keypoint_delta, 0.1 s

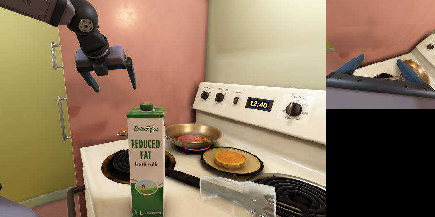R -171 49 629, 3 61 79, 100 -7 2, 125. Camera 299, 0 20 98, 100 1 0

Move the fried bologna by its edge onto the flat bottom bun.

R528509517533481531522479492
